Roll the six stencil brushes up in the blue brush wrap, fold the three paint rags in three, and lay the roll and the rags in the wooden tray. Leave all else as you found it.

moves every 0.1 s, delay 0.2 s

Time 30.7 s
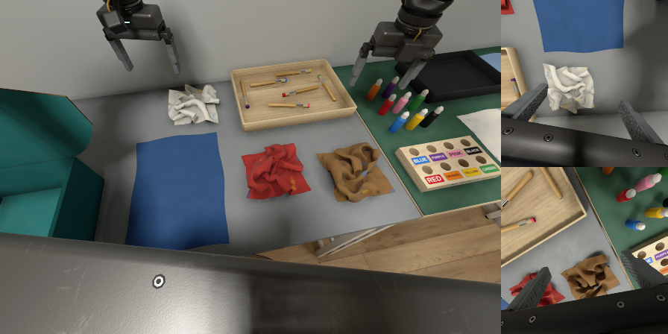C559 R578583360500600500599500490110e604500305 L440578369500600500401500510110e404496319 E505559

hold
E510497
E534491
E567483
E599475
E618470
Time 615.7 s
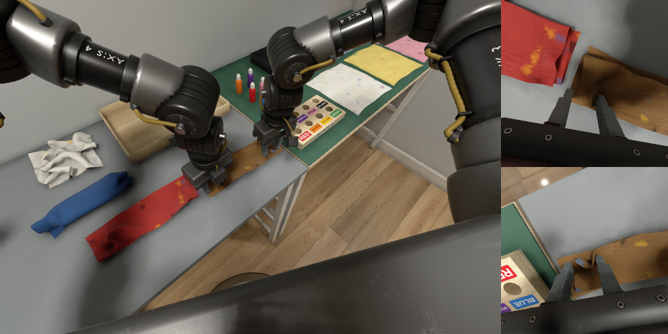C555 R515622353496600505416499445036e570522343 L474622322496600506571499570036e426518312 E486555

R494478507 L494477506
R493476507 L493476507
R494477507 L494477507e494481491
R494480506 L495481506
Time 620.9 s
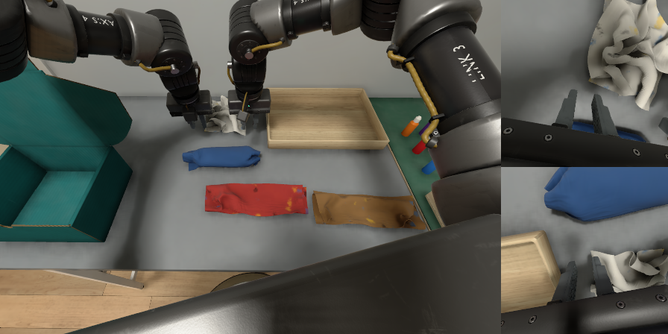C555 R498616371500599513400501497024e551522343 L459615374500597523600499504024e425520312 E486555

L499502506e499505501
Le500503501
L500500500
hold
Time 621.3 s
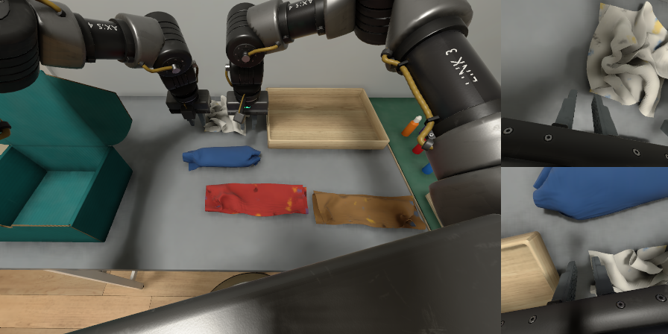C555 R498617372501599514400501500024e550523344 L458617377500597524600500500024e425523313 E486555

hold
R500506502 L502506501503502500500
R501512504 L503512502505504500500
R501515505 L503515503506505500500
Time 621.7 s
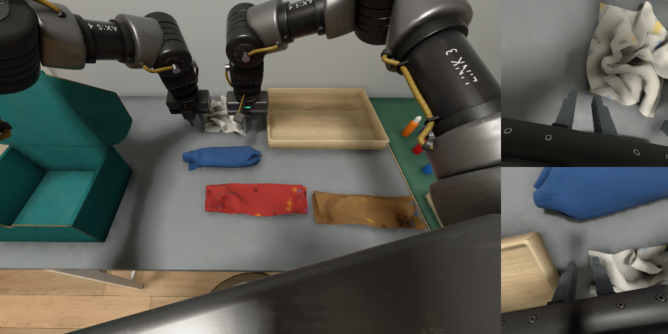C555 R498617372500599514400500500024e550524344 L458617377500597526600500499024e424524313 E486555

R500514505 L502513504505504500500
R500511504 L503512505
R500509503 L503509506502501500500
R501508502 L502507506
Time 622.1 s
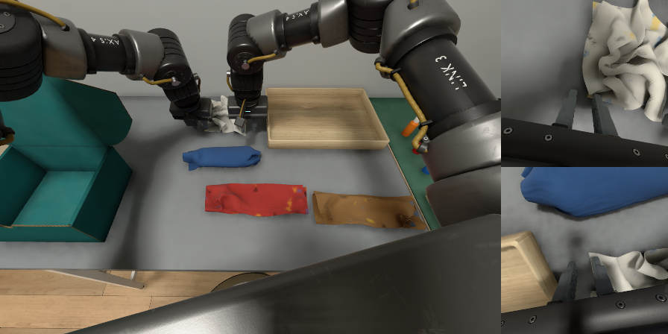C555 R498623374501599514400501500024e549528345 L459623378502595532600500494024e423527314 E486555

R500507502 L501506505
R500504501 L501505503
R500503501 L501504502
R501502500 L499502499
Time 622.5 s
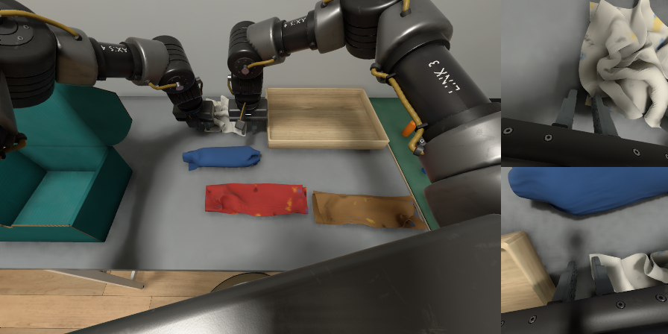C555 R498626375501599514400501500024e549530345 L460625380502595533600500494024e424530315 E486555

R502502499 L498502497
R504502498 L496502495
R505502497 L494502492
R506502497 L492502490
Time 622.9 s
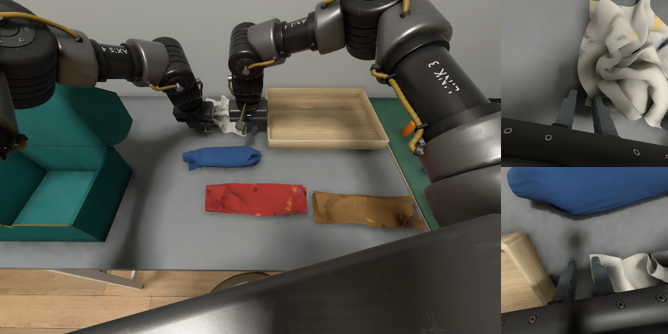C555 R499626375500599514400500500024e550530345 L459625380502594533600500493025e423530315 E486555

R507502496 L491502490
R507502496 L492502490
R507502497 L492502489499500500500
R507502497 L493502489
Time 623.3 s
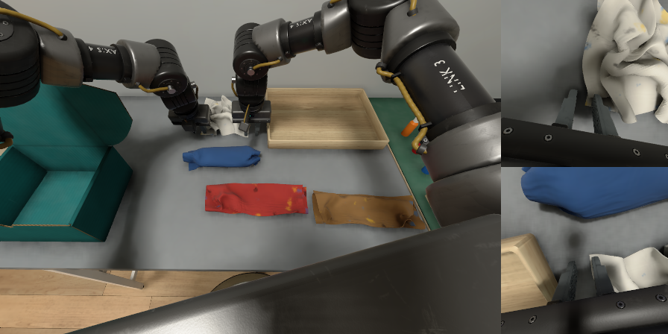C555 R501626374500599514400500500024e552530346 L456625376502594533600500493025e419528314 E486555

R506502497 L493502490
R505502497 L494502493
R504501498 L495501495
R502497499e500495499 L498497497
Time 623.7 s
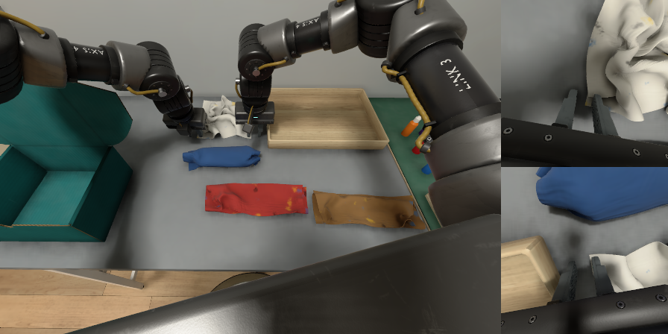C555 R503626373500599514400500500024e555529346 L454625373503594533600500493025e415527313 E486555

R499493500e498492498 L501493498
R498493500e498492498 L502493499
R499496499
hold
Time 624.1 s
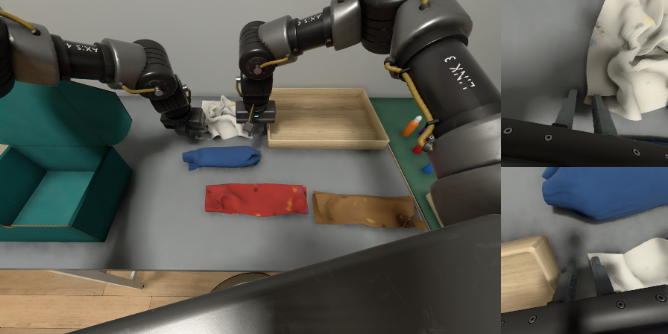C555 R503624372500599514400500500024e555527345 L454623371502595532600500493024e414525312 E486555

hold
hold
hold
R495500498497500500504 L501500498498501500510
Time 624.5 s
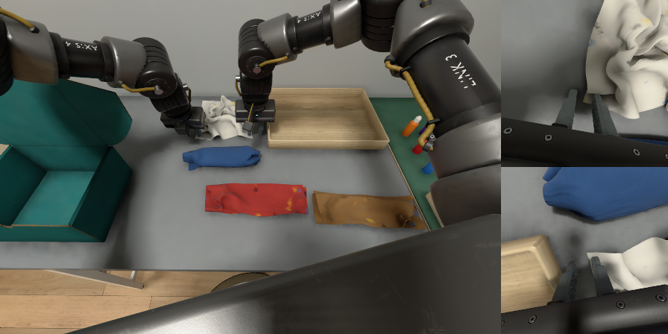C555 R503623372500599514400501500024e554527345 L454623371502595532600500493024e414525312 E486555

R490500497494500500500 L501500497495502500500
R487500496492499500500 L502500497493502501500
R487500496492499500500 L502501497493503501500
R488501496493499500500 L502501497493502501500
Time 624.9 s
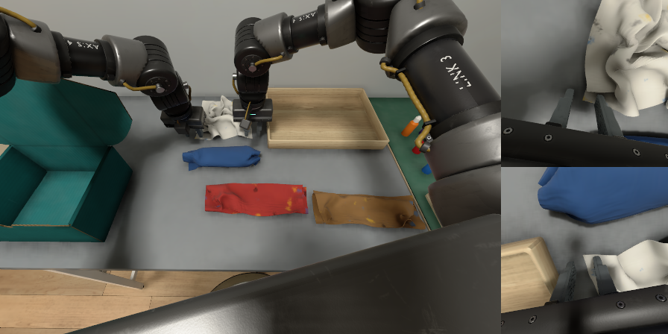C555 R500623371500600507400500499028e551528345 L454623371502596527600500491034e416525312 E486555

R490503497495499500500 L501500497494502500500
R493505498 L501500497496501500500e503505502
R496506499 L501500498497501500500e500505501
R498505500 Le501503501
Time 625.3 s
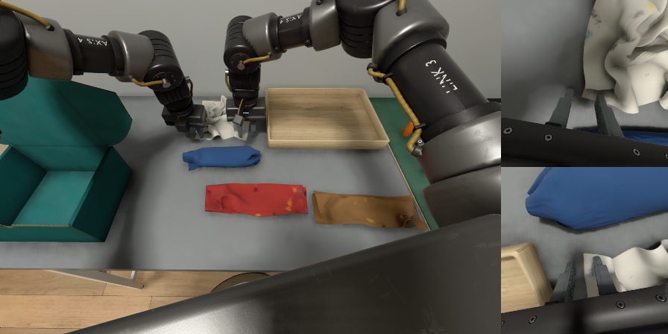C555 R496625370500600500400500498028e546530345 L455624370502598519599500489034e418526313 E486555

R499504500 L501499500499501500500
R499503500 L501500499
hold
hold
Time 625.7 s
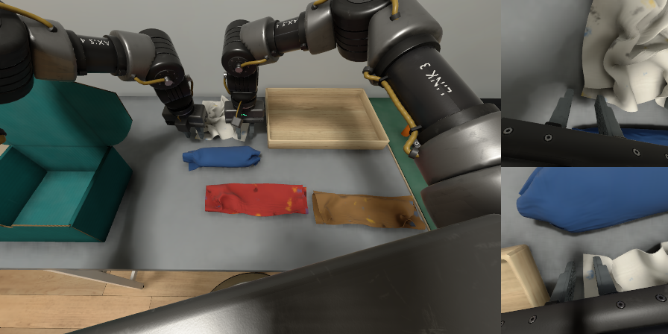C555 R495626370500600500400500498028e545531345 L455624369502598517599500488034e419527314 E486555

hold
hold
L503501499496500501500
L506501498492501502500
L509500498490502502500
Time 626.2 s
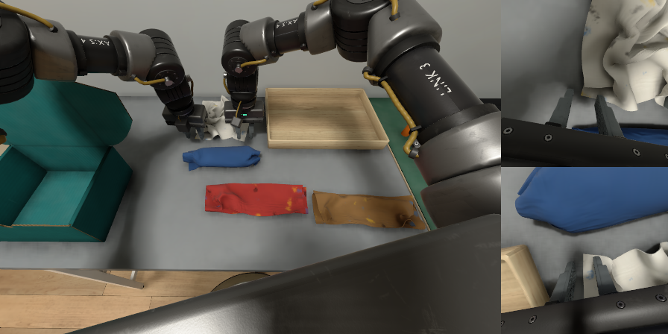C555 R495626370500600501400500498028e545531345 L455624369502599516599500488034e420527314 E486555

L510500499490502501500
R501502500 L508502499492502501500
R502502500 L506504500494501501500e518512503
R503502500 L504505501e510511502
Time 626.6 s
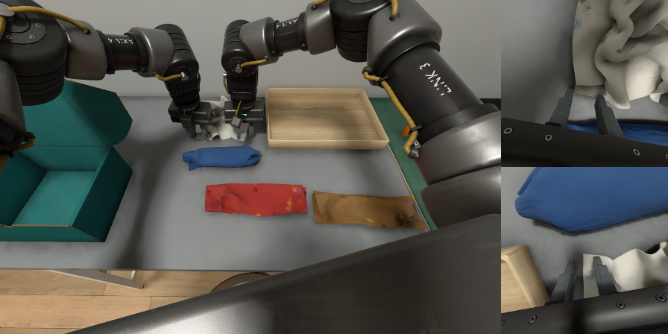C555 R495626370500600500400500498028e545531345 L459624368500600503599500485034e430530315 E486555

R503502500 L503505501499500500500e505511502
R503502500 L502505501
R503502500 L501504502
R506502499
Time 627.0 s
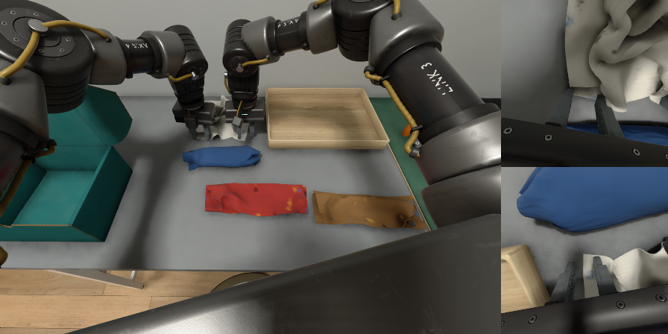C555 R496626370500600500400500498028e546531345 L460626369500600500599500485034e433534316 E486555

R510502499
R512502499
R513502499
R514502499
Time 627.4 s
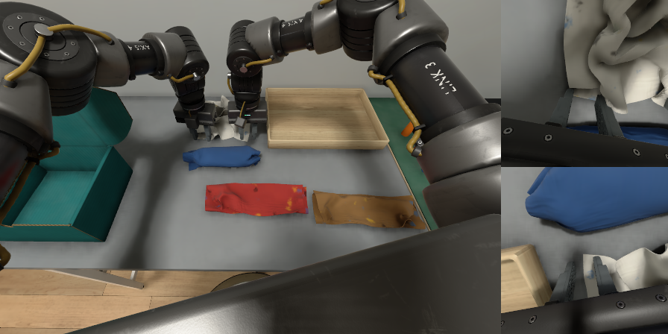C555 R499626370500600500400500498028e549530345 L460626369500600500599500485034e434534316 E486555

R513502499
R511502499
R508501499
R505495500
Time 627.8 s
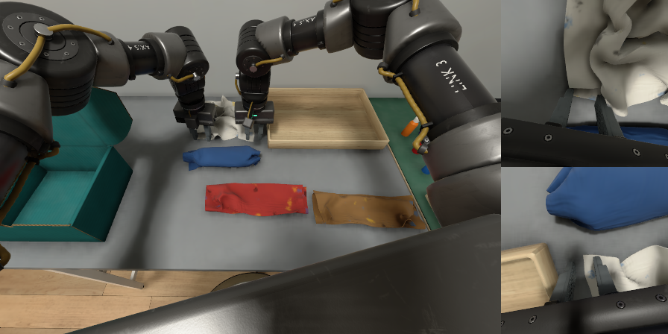C555 R503626369500600500400500498028e554530346 L460626369500600500599500485034e434534316 E486555

R501489500
R498486501
R497488500
hold
